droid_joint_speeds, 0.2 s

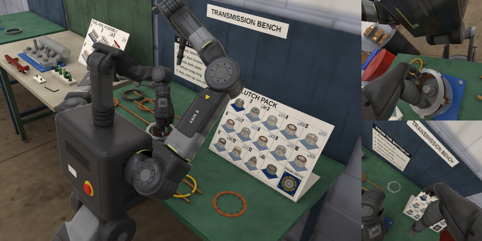R joints 138 6 -78 74 -88 104 -110, 435 49 1272, 0 0 -100, 100 0 0, 96, tips 15 -12 123, 21 106 124, 4 106 125, -13 107 122, -28 104 102. L joints 97 46 -81 115 127 -79 -60, 326 102 973, 0 0 -100, 62 78 0, 45, tips 9 -2 126, 15 -84 127, 6 -40 63, -10 -38 59, -21 -38 54. Torso joints 237. Base. Camera -355 -711 1713, 59 60 -55, 72 -69 2

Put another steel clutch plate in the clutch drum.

[0.00, 0.00, 0.00, 0.00, 0.00, 0.00, 0.00, 0.00, 0.000, 0.000, 0.000, 0.000, 0.000, 0.000, 0.000, 0.000, 0.000, 0.000, 0.000, 0.000, 0.000, 0.000, 0.000, -0.08, 0.04, -0.02, 0.02, -0.04, 0.12, 0.05, 0.11, 0.000, 0.000, 0.000, 0.000, 0.000, 0.000, 0.000, 0.000, 0.000, 0.000, 0.000, 0.000, 0.000, 0.000, 0.000, 0.000, 0.000, 0.000, 0.00]
